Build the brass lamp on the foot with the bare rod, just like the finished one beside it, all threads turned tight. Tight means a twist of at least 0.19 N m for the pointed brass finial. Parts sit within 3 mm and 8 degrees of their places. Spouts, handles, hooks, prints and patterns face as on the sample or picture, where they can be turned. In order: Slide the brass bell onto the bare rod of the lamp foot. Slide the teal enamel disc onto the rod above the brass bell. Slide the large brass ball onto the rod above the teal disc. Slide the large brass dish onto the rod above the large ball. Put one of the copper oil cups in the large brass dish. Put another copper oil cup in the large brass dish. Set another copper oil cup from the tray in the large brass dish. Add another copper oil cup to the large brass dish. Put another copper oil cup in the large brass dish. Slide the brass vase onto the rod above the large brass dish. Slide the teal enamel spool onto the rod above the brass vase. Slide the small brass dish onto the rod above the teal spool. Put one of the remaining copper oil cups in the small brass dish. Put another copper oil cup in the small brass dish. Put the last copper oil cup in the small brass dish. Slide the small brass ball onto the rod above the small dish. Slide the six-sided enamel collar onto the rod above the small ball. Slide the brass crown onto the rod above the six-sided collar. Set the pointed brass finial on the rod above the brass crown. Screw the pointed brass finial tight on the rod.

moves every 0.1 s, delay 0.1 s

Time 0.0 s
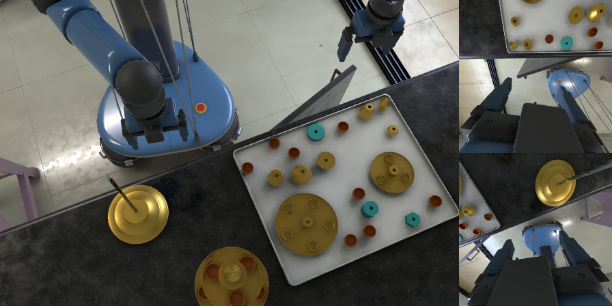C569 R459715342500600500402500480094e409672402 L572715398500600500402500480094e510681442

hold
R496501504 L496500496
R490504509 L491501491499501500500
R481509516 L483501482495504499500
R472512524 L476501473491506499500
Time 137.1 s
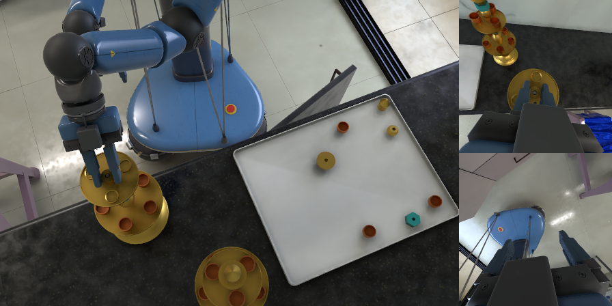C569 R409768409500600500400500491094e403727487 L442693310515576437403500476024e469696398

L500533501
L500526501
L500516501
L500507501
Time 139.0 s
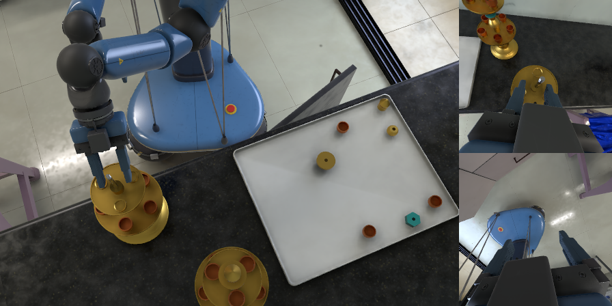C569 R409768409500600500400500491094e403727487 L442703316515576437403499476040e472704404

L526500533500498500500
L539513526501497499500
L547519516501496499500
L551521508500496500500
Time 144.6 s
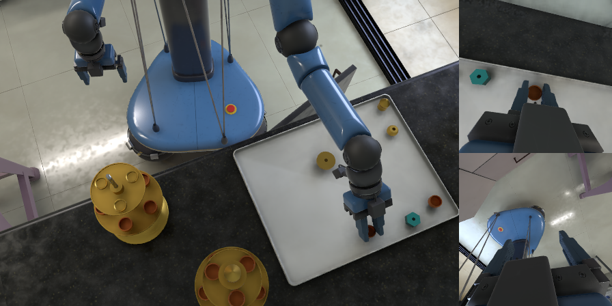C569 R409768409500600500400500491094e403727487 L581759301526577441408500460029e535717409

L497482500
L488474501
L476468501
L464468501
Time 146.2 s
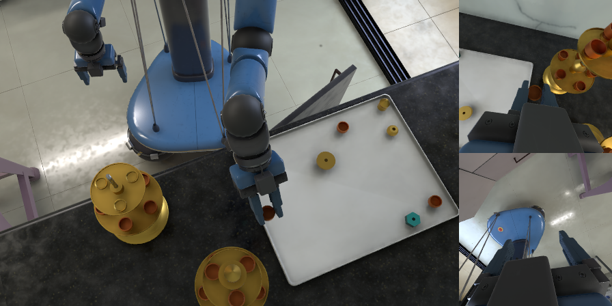C569 R409768409500600500400500491094e403727487 L515716301526577441408500460029e508716403

L450476500
L450477500
L450478500
L450480501
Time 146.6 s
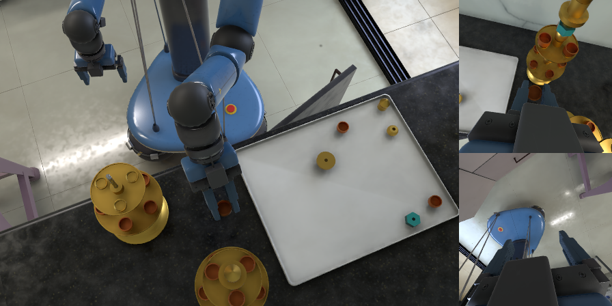C569 R409768409500600500400500491094e403727487 L493706301526577441408500460029e497709398

L449481501
L447483502
L447485502
L447489502
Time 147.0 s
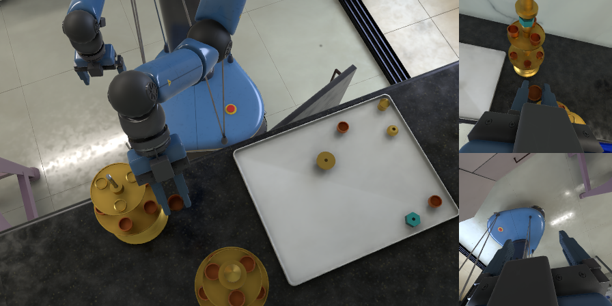C569 R409768409500600500400500491094e403727487 L470698301526577441408500460029e484701394

L448494502
L454503503
L463509502
L478512501
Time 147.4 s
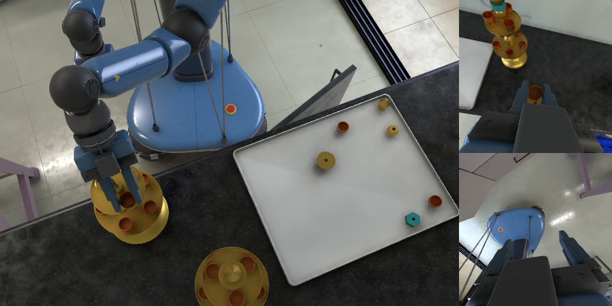C569 R409768409500600500400500491094e403727487 L448698301526577441408500460029e472692394

L491512501
L497508501
hold
L500500500
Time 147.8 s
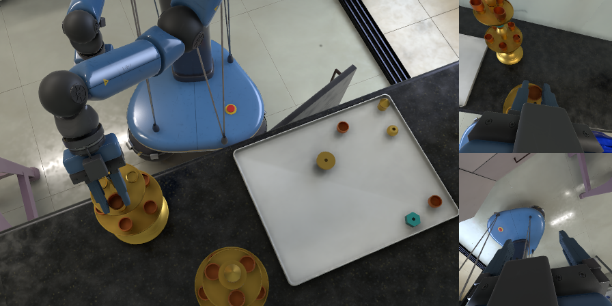C569 R409768409500600500400500491094e403727487 L444702302526577441408500460029e469692395

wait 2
L501503500
L501507500
L501507500
L500505500
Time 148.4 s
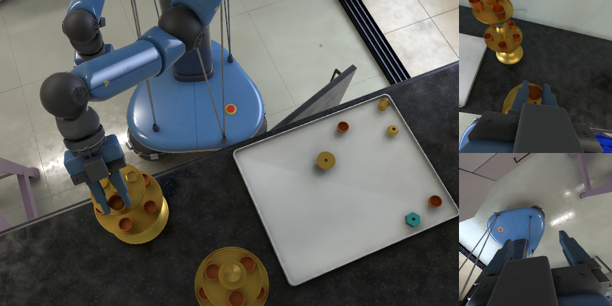C569 R409768409500600500400500491094e403727487 L444703301526577441408500460029e470693396

L500504501
L500504501
L500503500
L500502500
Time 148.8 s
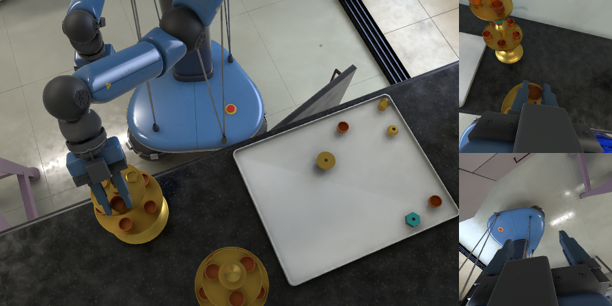C569 R409768409500600500400500491094e403727487 L444706302526577441408500460029e470694396

hold
hold
L500500500500500500511
hold
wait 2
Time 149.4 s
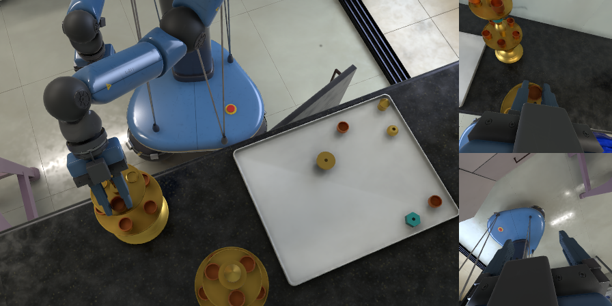C569 R409768409500600500400500491094e403727487 L444706302526577441408500460029e470694396

hold
hold
L500498500
L500491500
L501482501
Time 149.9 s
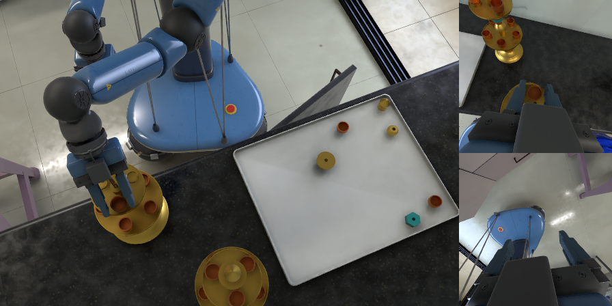C569 R409768409500600500400500491094e403727487 L444706301526577441408500460040e470694396

L507471502
L515466504
L530474507500499500500
L543486510
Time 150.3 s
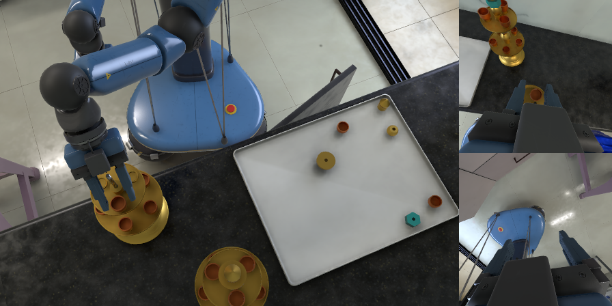C569 R409768409500600500400500491094e403727487 L447695302526577441408500460040e470691394

L550499512500498500500
L552509514
L551516516500498499500
L550519518500498499500
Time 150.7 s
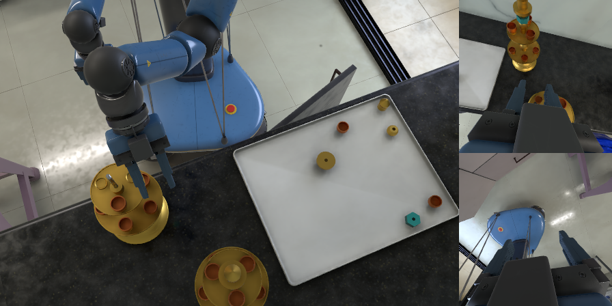C569 R409768409500600500400500491094e403727487 L467693308526577441409499458040e480700396

L548520519500498500500
L548521520500497500500
L547522522
L546522523501498499500
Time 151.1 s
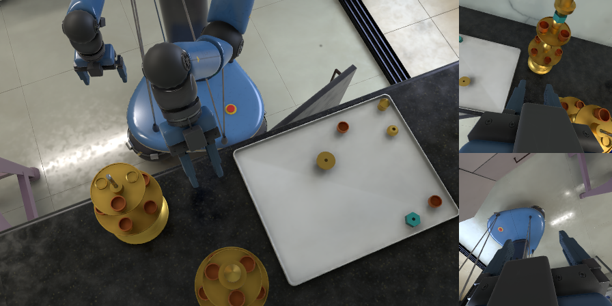C569 R409768409500600500400500491094e403727487 L489702316528576442410499456040e492713404

L544522523501497500500
L543523524500497500500
L543523525
L543523526500498499500
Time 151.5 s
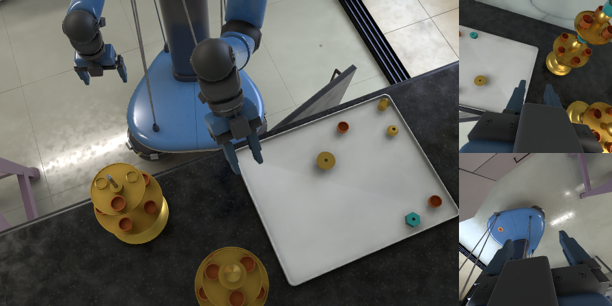C569 R409768409500600500400500491094e403727487 L508712327530577443412499453040e503723415

L543524527500497500500
L542525527500497500500
L541525527500497500500
L541525527
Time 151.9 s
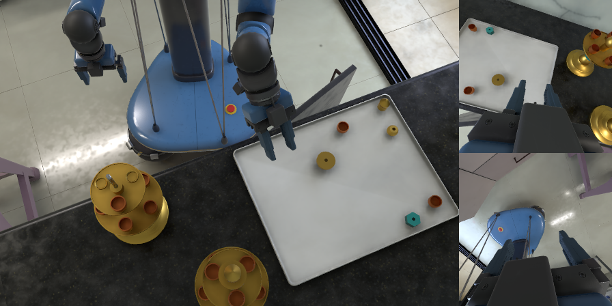C569 R409768409500600500400500491094e403727487 L527722339532576444414499450040e512731431

L541526527501497499500
L540526526501497499500
L539526526500497500500
L539527527500497500500
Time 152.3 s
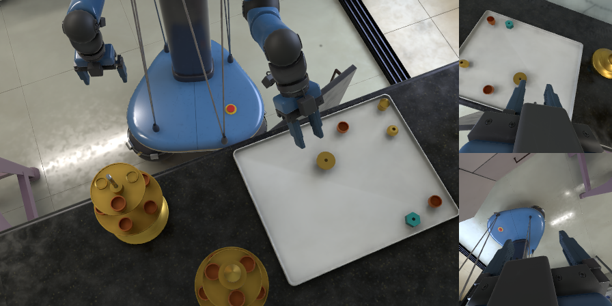C569 R409768409500600500400500491094e403727487 L545734351534577446415500447040e515735448

L539527527500497500500
L538527526500497499500
L534525522500498499500
L528521518
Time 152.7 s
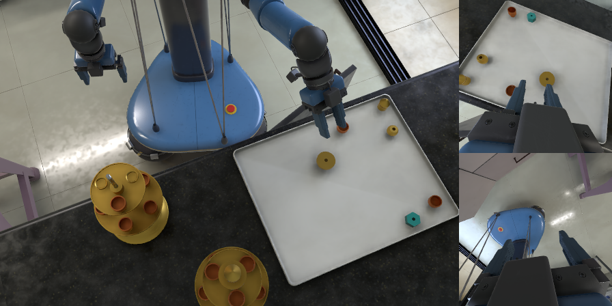C569 R409768409500600500400500491094e403727487 L561746363536577447418500443040e513735461

L520515513500499500500
L512511508
L505505504
L502501501
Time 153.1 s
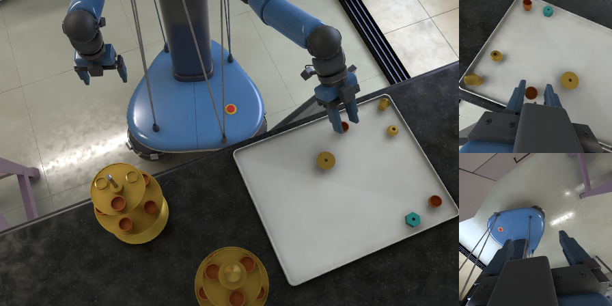C569 R409768409500600500400500491094e403727487 L571753369537577447418499442040e510735465

L501500500
L500500500
hold
hold
L500504500
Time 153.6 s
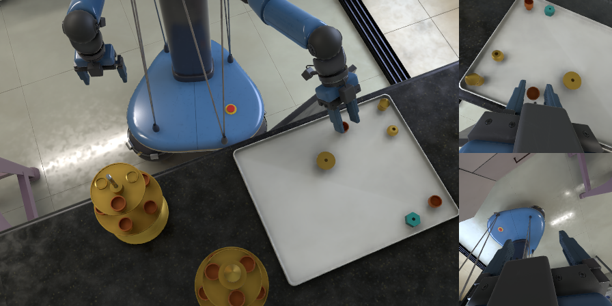C569 R409768409500600500400500491094e403727487 L571754370537577447418500442040e510735465

L500508501
L500511501
L500513500
L500510500
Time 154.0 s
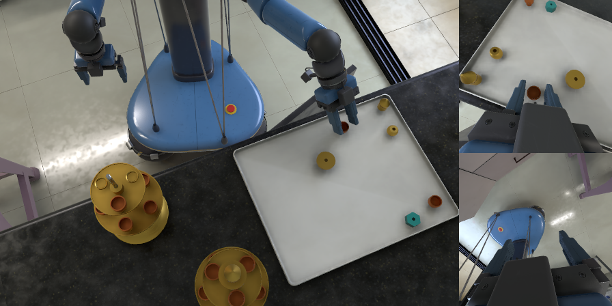C569 R409768409500600500400500491094e403727487 L571757370537577447418500442040e509735466

hold
L500501500
hold
hold
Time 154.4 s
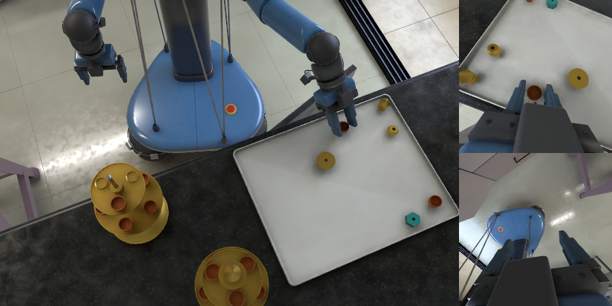C569 R409768409500600500400500491094e403727487 L571760370537577448418500442040e509735466

hold
L500499500500500500483
hold
hold
L500500500
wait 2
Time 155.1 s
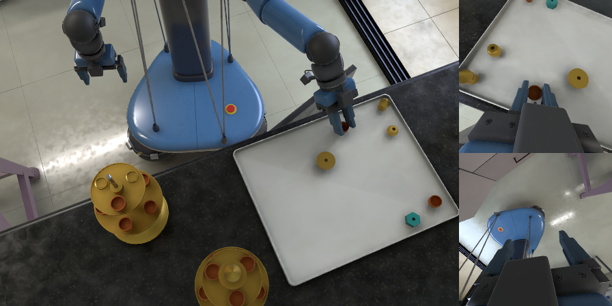C569 R409768409500600500400500491094e403727487 L571759370537577447418500442029e509735466

L500496500
L500488500
L499478494
L497471485
L493469473
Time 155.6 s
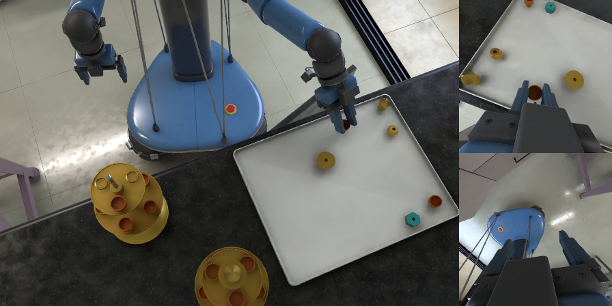C569 R409768409500600500400500491094e403727487 L571754369537577447418500442029e510735465

L487474462
L482479456
L478483454
L474485455
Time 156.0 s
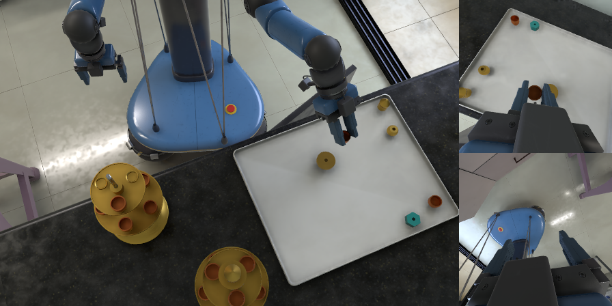C569 R409768409500600500400500491094e403727487 L566743354537577448419500442029e517735450

L469486458
L465486462
L462486466
L459485470
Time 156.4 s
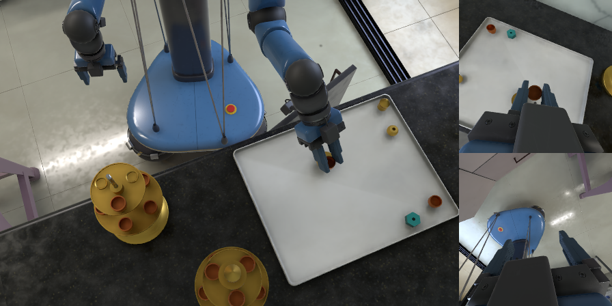C569 R409768409500600500400500491094e403727487 L553737335537577448419500442029e518731434

L457484473
L455483478
L453482482
L451481487
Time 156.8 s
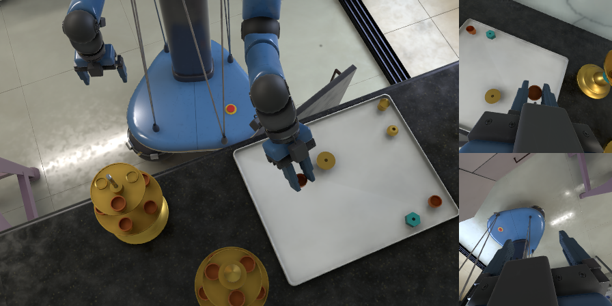C569 R409768409500600500400500491094e403727487 L535730322537577448419500442029e513727421

L450481490
L450481494
L451480497
L450481499
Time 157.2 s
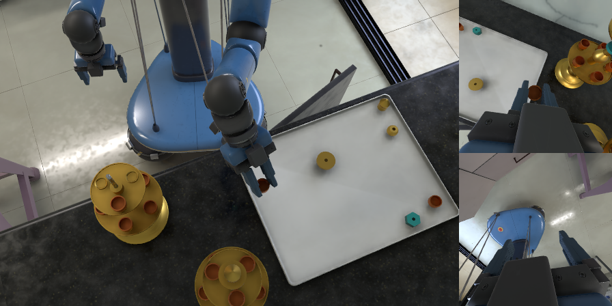C569 R409768409500600500400500491094e403727487 L513722317537577448419500442029e504722413

L450481501
L450481503
L450481505
L450482507
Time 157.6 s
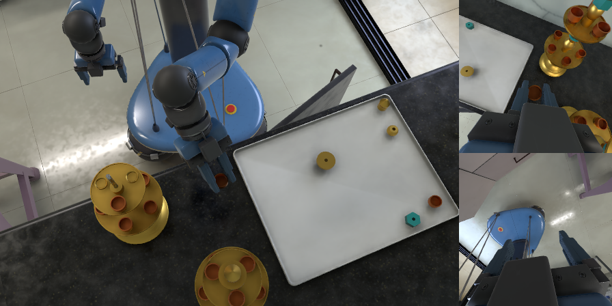C569 R409768409500600500400500491094e403727487 L491713317537576447419500442029e493716408

L450482508
L450483509
L450484510
L450486510
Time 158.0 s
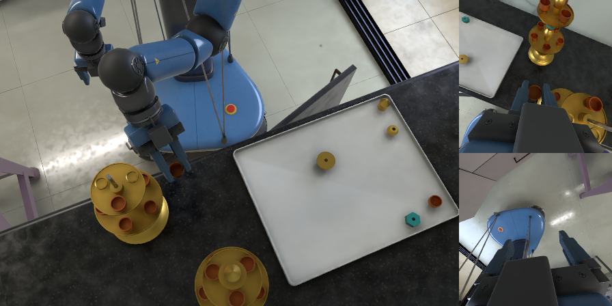C569 R409768409500600500400500491094e403727487 L469706320537576448419500442029e480709405

L449488508
L449491505
L451495500
L460500491
